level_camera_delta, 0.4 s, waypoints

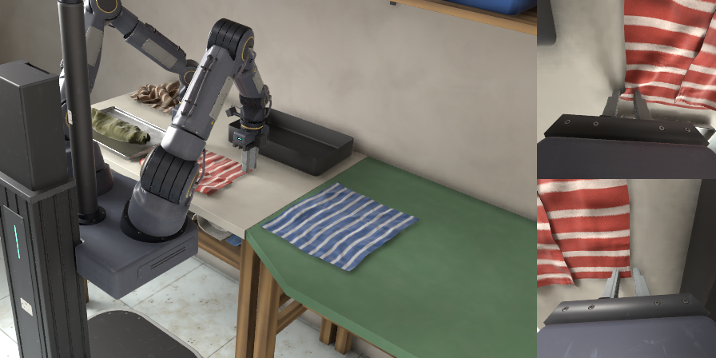R 2 904 1699, -1 100 -1, 60 2 80, 24. L -191 903 1838, -1 100 -1, -57 -2 -82, 25. Base. Camera 919, 3 49 87, 100 -7 0

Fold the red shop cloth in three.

R498506500499500501500 L500506500499501500500 B500500500
